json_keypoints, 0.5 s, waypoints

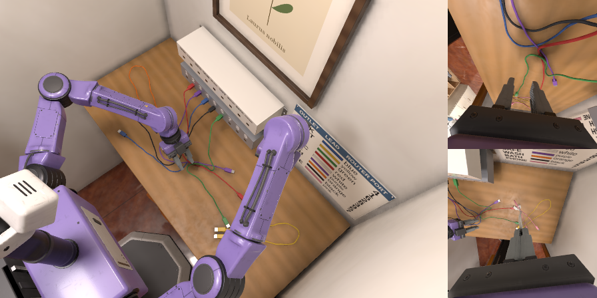R 587 -151 403, 0 0 -100, 30 -96 0, 4. L 462 118 108, -2 -47 -88, 100 -2 -1, 34. Base. Camera 290 -302 1220, 26 31 -91, 78 -63 1
{"right": {"points": [587.2, -151.1, 522.7, 583.8, -139.5, 402.7, 590.8, -162.1, 402.6]}, "left": {"points": [463.7, 174.7, 214.3, 489.1, 117.6, 108.2, 434.6, 118.8, 108.6]}, "base": [0.0, 0.0, 0.000]}

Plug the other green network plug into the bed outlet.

{"right": {"points": [589.3, -206.8, 543.7, 589.9, -196.6, 423.7, 594.4, -216.1, 423.7]}, "left": {"points": [463.8, 174.7, 214.3, 489.0, 117.7, 108.2, 434.6, 118.8, 108.6]}, "base": [-0.1, 0.0, 0.000]}
